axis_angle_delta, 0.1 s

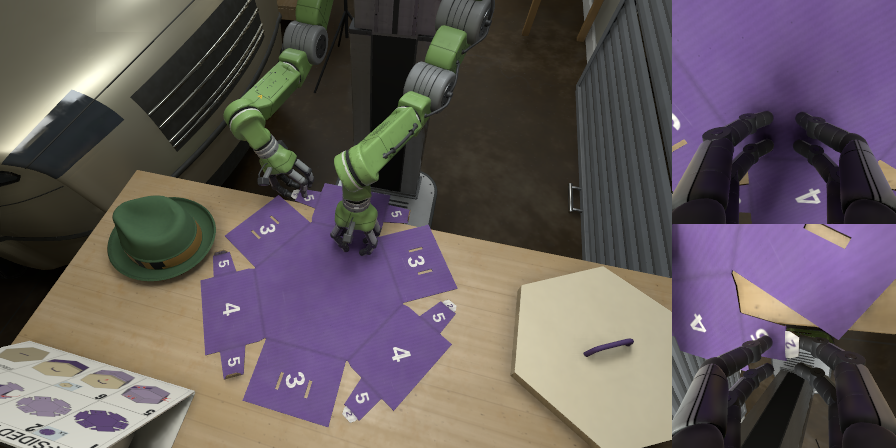R 423 -155 8, 0 41 -91, 0 -91 -41, 24, tips 19 -20 146, 18 20 147, -18 20 147, -18 -21 147. L 561 41 20, 10 0 -100, 0 -100 0, 24, tips 18 20 146, 18 -20 147, -18 -20 146, -18 19 146. Base. Camera 1042 181 868, -52 -20 -83, -27 96 -6

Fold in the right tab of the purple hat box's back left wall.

right position: 0.1 0.1 0.2; rotation: -1.00 0.01 -0.08 6.0; index: 0.0 -0.1 0.0; middle: 0.0 0.0 0.0; ring: 0.0 0.0 0.0
left position: -0.1 0.2 -0.7; rotation: 0.83 -0.54 0.11 0.2; gripper: 2.4; index: 0.0 0.0 0.0; middle: 0.0 -0.2 0.2; ring: 0.0 0.2 0.1
base: 0.0 0.0 0.0
